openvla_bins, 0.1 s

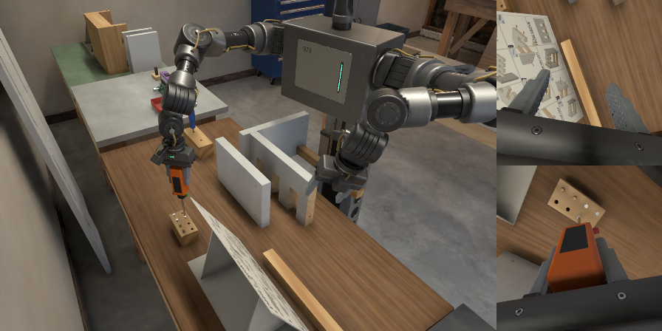R -222 47 1146, 0 81 58, -97 -13 19, 42. L 194 73 907, -25 59 77, 96 24 13, 72. Base. Camera 937, -1 -81 -59

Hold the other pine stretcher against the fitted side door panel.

128 129 128 128 128 128 74 128 128 128 128 128 128 166 128 128 128
